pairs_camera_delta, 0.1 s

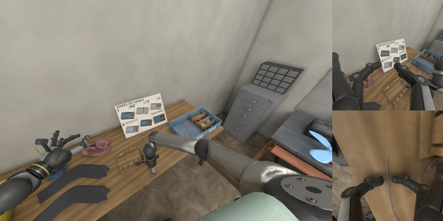R -106 406 792, -5 76 64, -44 -60 67, 15, tips 0 -17 128, 23 102 129, 0 16 130, -23 102 129. L -389 124 506, 17 -46 87, 99 11 -13, 28, tips 0 24 145, 23 -103 129, 0 -22 147, -23 -102 129. Base. Camera 818, 0 -77 -64

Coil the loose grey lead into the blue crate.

R: position x=+0 y=+2 z=+2 rotation rx=+0.1 ry=+0.0 rz=+0.1 grip=+1 thumb thumb_x=+0 thumb_y=-1 thumb_z=+1 index index_x=+0 index_y=+0 index_z=+0 middle middle_x=+0 middle_y=-1 middle_z=+0 ring ring_x=+0 ring_y=+1 ring_z=+0 | L: position x=+0 y=+0 z=+1 rotation rx=-0.1 ry=+0.0 rz=+0.0 thumb thumb_x=+0 thumb_y=+0 thumb_z=+0 index index_x=+0 index_y=+0 index_z=+0 middle middle_x=+0 middle_y=+0 middle_z=+0 ring ring_x=+0 ring_y=+0 ring_z=+0 | base forward=+0 left=+0 turn_left=+0.0
